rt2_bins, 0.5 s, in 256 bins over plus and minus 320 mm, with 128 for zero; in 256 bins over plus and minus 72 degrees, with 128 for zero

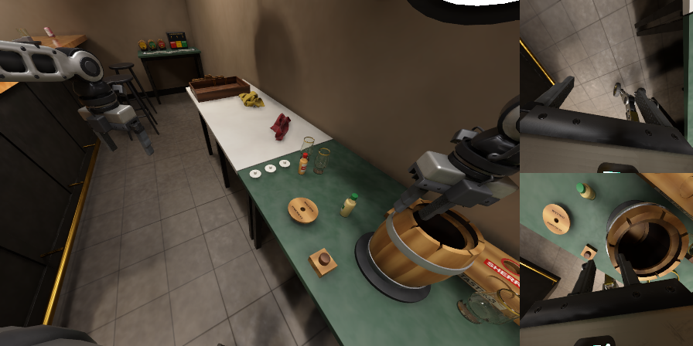R 376 -265 247, 2 12 -99, -13 -98 -12, 40. L 470 451 252, 0 0 -100, 0 -100 0, 110. Base. Camera 122 13 547, 72 12 -69, 16 -99 0

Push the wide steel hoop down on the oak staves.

0 126 116 125 118 130 128 58 128 128 128 128 128 128 0 128 128 128
